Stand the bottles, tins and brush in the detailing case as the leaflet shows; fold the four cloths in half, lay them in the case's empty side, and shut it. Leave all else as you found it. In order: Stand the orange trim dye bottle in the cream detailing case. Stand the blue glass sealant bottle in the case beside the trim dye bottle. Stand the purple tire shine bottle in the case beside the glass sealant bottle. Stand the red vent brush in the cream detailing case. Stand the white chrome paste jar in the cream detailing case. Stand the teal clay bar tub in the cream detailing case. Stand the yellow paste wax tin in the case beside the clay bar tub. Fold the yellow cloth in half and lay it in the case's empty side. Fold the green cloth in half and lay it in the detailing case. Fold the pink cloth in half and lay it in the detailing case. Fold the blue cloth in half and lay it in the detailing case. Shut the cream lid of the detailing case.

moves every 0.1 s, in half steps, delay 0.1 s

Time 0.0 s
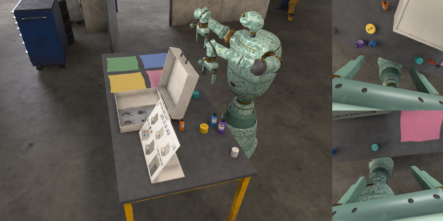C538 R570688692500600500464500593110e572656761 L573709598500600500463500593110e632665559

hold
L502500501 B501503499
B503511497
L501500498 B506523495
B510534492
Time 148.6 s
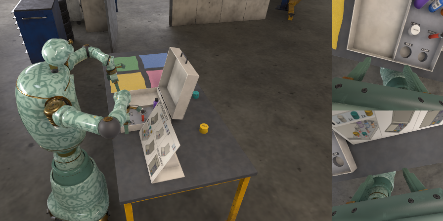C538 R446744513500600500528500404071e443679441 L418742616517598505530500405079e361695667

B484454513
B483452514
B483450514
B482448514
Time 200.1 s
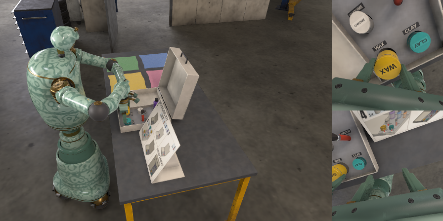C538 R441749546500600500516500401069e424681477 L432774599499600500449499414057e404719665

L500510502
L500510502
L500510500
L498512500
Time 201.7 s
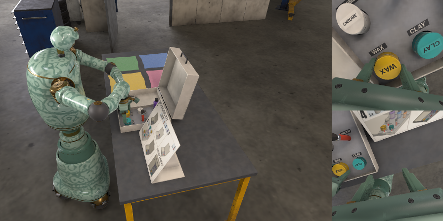C538 R440749546500600500516500401069e424681477 L432783599499600500449499414057e401726664

hold
hold
hold
hold
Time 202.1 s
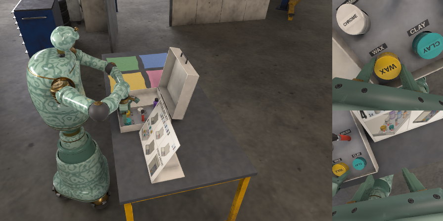C538 R441749546500600500516500401069e424681477 L432783599499600500449499414057e401726664

hold
L500500500500502500512
hold
L498498500500500500500
hold
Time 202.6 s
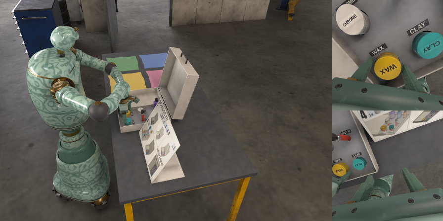C538 R441749546500600500516500401069e424681477 L432784599499600500448499414069e401726664

hold
L500500502
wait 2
L498486500
L498468500
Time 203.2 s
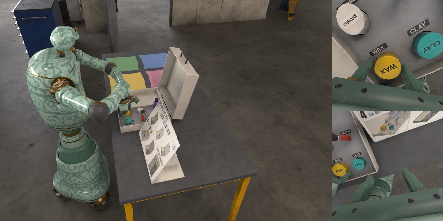C538 R441749546500600500516500401069e424681477 L432783599499600500449499414069e402725664

L500442500
L499424504500498500500
L496420520500492500500
L491428539500488500500
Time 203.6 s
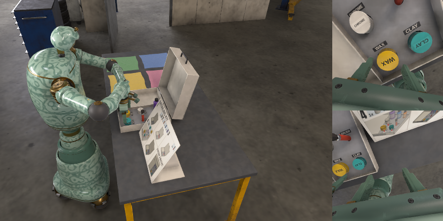C538 R441749546500600500516500401069e424681477 L432770600500600500450500414069e405716668

L488442561500482500500
L485456579500476500500e478466571
L483462590502474502500e469470578
L483464592502474502500e463470578
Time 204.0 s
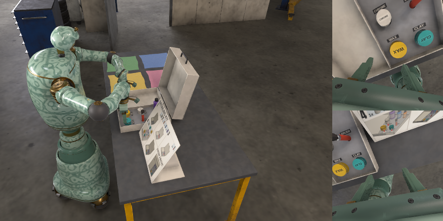C538 R441749546500600500516500401069e424681477 L430759614501600499463500407069e401707682

L482466594500472500500
L482470594500472500500
L482478596502472502500
L481486598502474502500
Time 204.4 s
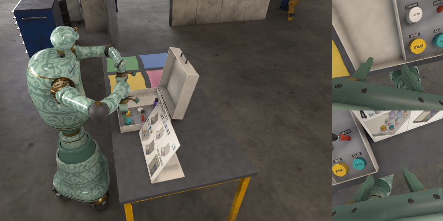C538 R441749546500600500516500401069e424681477 L427753631501600499479500402069e394702695

L481492600500474500500
L481494598500474500500e426494557
L479494598500474500500e426496549
L479494598502476502500e424494545
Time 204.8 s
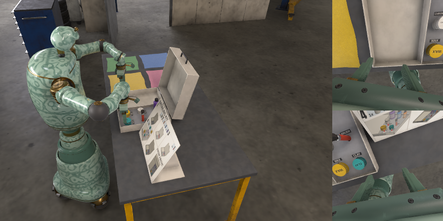C538 R441749546500600500516500401069e424681477 L423750651501600499498499400069e379699709

L482496594502476502500
L484496586500476500500
L487496567500482500500
L490496543502490500500
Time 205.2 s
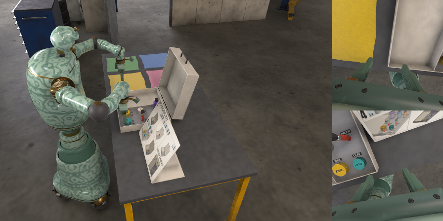C538 R441749546500600500516500401069e424681477 L419749673500600499518499402069e361697718

L496498520
hold
hold
L498500500
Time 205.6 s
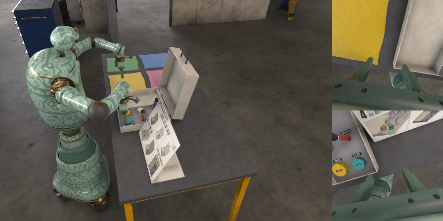C538 R441749546500600500516500401069e424681477 L418749677500600500521500402069e359697718

hold
B500504500
B500510500
B501518500
B501526500
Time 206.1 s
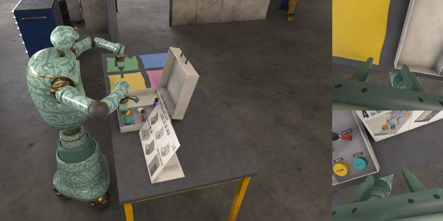C538 R440749550500600500516500401069e423681480 L417749680500600500521501402069e359697722

B501533500
B501539500
B502545501
B502550501
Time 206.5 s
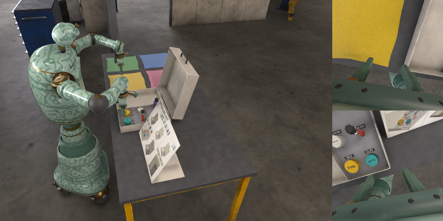C538 R437749565500600500516500401069e420681496 L414749696500600500521500402069e355697738

B502554500
B502558500
B502560500
B502561501
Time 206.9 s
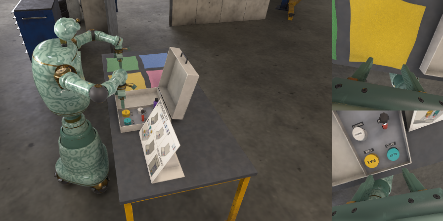C538 R432749586500600500516500401069e416681513 L409749717500600500521500402069e351697755

B502562501
B502562501
B502560500
B502558500
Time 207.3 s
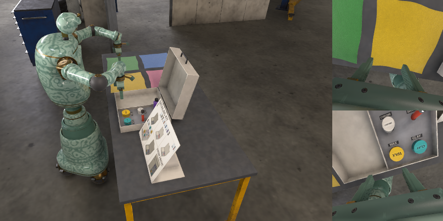C538 R426749615500600500516500401069e410681545 L403749746500600500521500402069e344697787

B502555500
B502550501
B502545501
B501541500
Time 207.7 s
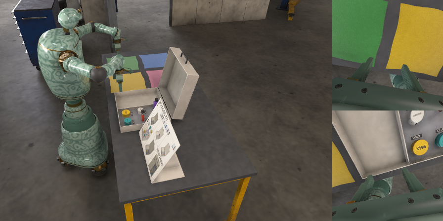C538 R422749636500600500516500401069e406681567 L398749767500600500521500402069e340697808

B501534500
B501527500
B501519500
L501498496500498500500 B500512500
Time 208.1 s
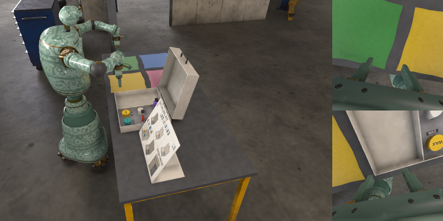C538 R419749648500600500516500401069e403681579 L396749779500600500521500402069e337697820

hold
hold
hold
hold
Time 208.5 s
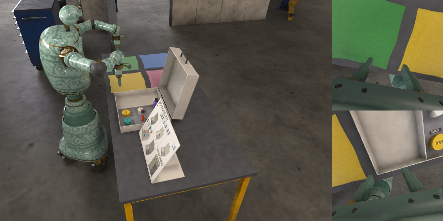C538 R419749649500600500516500401069e403681580 L396749780500600500522500402069e337697821

hold
hold
hold
R498500502 L500500498
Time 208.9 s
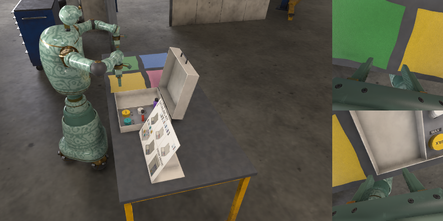C538 R419749649500600500516500401069e403681580 L396749780500600500522500402069e337697821

R495502513 L508504491
R490506529500498500497 L520510481500500500497
R483514554 L540518463
R475520577500496500500 L557524448500498500500
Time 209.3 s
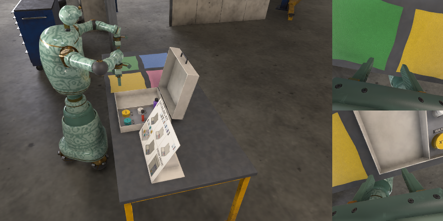C538 R417751655500600500517500401066e407681585 L400751776500600500522500402066e343698818

R470522592500494500500 L565530439
R467524597502494500495 L568530436
R467524597502496500500 L570530434
R467526597502496500500 L570530434500498498496
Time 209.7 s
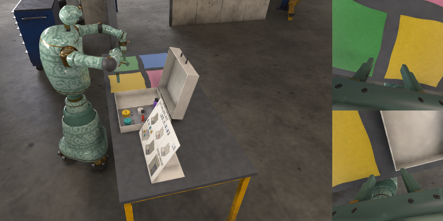C538 R411755673500600500520500402061e415684599 L412757764499600500523500403066e355702811

R469530596500496498500 L570532434
R469536594500496498500 L570532434498498498496
R472544590 L568534434
R475550587502498500500 L564536435
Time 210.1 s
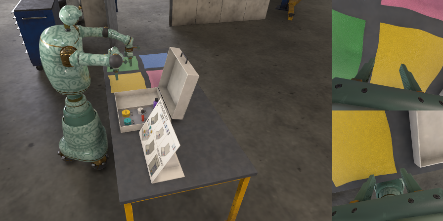C538 R405762693500600499523499403061e421689622 L427764751499600500524500403060e370706797

R475556585 L557544436
R476558583502498500500 L551552439
R479560577 L540560443
R481562566502498498500 L531560447
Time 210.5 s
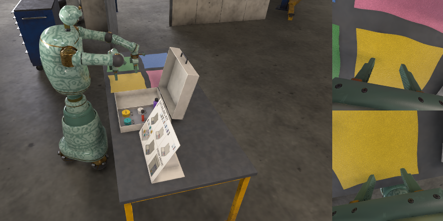C538 R399775712499600499524499403061e418700646 L440776736499600500524500403060e381713777

R487550544 L520548459
R493534525 L511532474
R498516510 L505516487
hold
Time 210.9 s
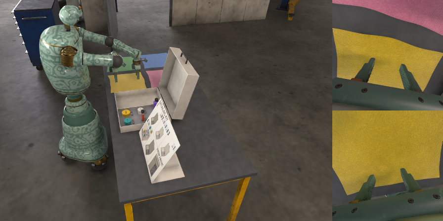C538 R397783719500600500525500403061e416705653 L443784730500600500524500403060e383717768

R500500500
hold
R500500500500500500497
R500506500 L500504500
R500512500500500500497 L500514500500498500495
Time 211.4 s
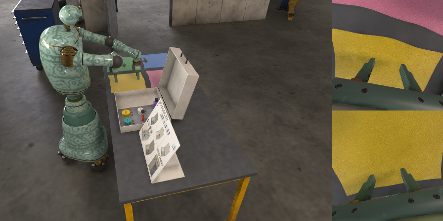C538 R397784719500600500525500403058e416706653 L443784730500600500524500403060e383717768

R500524500e494522499 L500526500
R500530500 L498532500
R498526500 L498528500
R498518500 L500518498
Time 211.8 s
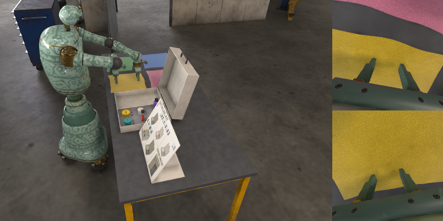C538 R397788719500600500525500403055e414709653 L443789730500600500525500403055e382719766

L500508500
hold
hold
hold
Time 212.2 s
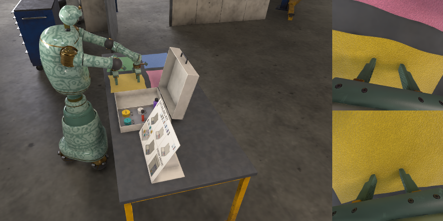C538 R397791719500600500525500403055e414711653 L443791730500600500525500403055e382720765

R500500500 L500500500
R500502500 L500502500
R498504500 L498506498
R498506500 L498506500
R498506500500500500497 L500506500
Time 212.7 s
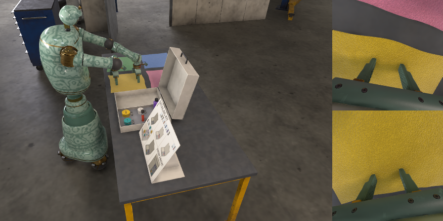C538 R397791719500600500525500403055e414711653 L443792730500600500525500403055e382721765

L500506500500500500497
R498506500500500500493 L500506500500500500492
L500504500
hold
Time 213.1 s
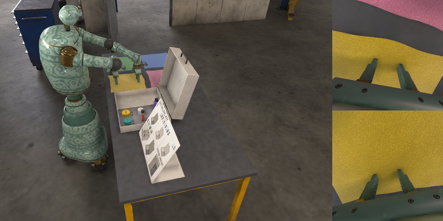C538 R397791719501600501525500403047e414711653 L443792730500600500525500403048e382721764

R498504498
R500504498498500502493 L500504500500500500492
hold
hold
hold
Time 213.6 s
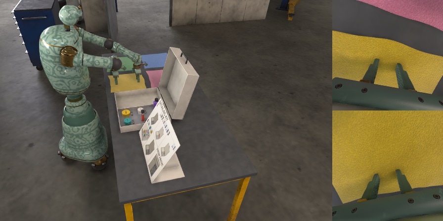C538 R397791719500600500525500403040e414711653 L443792730500600500525500403041e382721764

R500506498500500500494 L498504500500500500493
hold
hold
R500504498 L500506500
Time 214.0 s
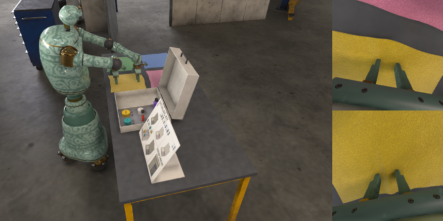C538 R397791719500600500525500403035e414711653 L443792730500600500525500403034e382721765

R500504498500500500493 L500506500500500500494
hold
R500506498 L498504500
hold
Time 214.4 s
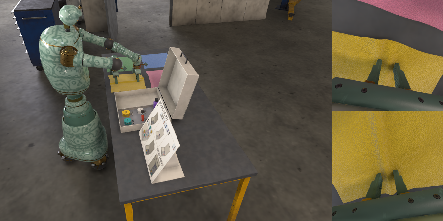C538 R397791719500600501525501403028e414711653 L443792730500600500525500403029e382721765

R500504498498502500494 L500506500500500500493
hold
R500506498500500500500
L500504500
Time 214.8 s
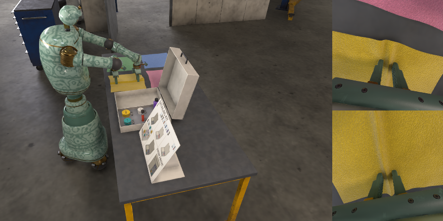C538 R397791719500600500524500403023e414711653 L443792730500600500525500403022e382721765

R500506498500500500493 L500504500500500500494
hold
hold
R500504500
R500504500500500502494 L500506500500500500493
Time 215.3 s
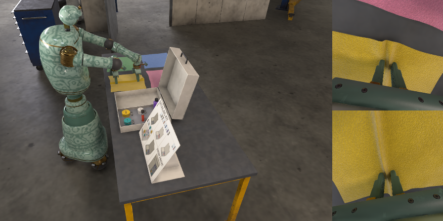C538 R397791719500600501524500403016e414711653 L443792730500600500525500403017e382721765

hold
R500506498
L498504500
R500506498498500500496 L498504500500500500497
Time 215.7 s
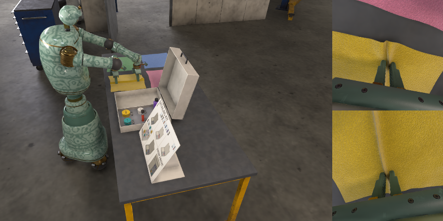C538 R397791719500600501524501403011e414711653 L443792730500600500525500403010e382721765

L500506500500500500497
R498504498500500500503
hold
R500506498500500500497 L500504500500500500497
